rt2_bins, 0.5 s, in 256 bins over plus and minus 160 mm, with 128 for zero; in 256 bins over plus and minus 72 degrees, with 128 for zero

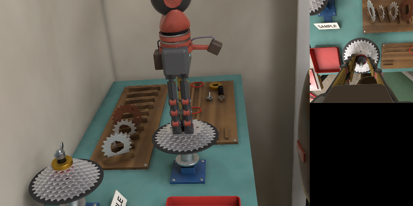R 471 41 136, 0 -1 -100, -9 -100 1, 40. Base. Camera 446 867 577, 9 -90 -43, -99 -4 -12

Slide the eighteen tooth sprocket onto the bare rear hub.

0 129 128 129 128 128 128 158 128 128 128
